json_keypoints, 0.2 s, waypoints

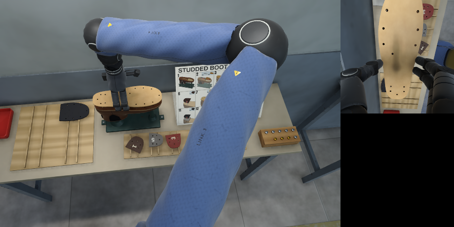R 752 -207 1012, 1 -1 -100, -100 3 -1, 80, tips 0 -49 177, 15 55 178, -15 53 178. Base. Camera 197 -319 1898, 45 -7 -89, -12 -99 2
{"arm": {"points": [750.4, -205.0, 1132.3, 802.1, -208.3, 1013.1, 702.1, -205.3, 1011.6], "thumb": [0.0, -48.5, 176.6], "index": [15.2, 55.4, 178.1], "middle": [-15.2, 52.8, 178.1]}, "base": [0.0, 0.0, 0.000]}

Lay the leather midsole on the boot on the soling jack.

{"arm": {"points": [750.1, -206.6, 1106.8, 794.0, -208.0, 987.3, 708.8, -205.3, 986.4], "thumb": [0.0, -35.5, 174.6], "index": [15.2, 41.9, 177.9], "middle": [-15.2, 45.7, 178.2]}, "base": [0.1, 0.5, 0.000]}
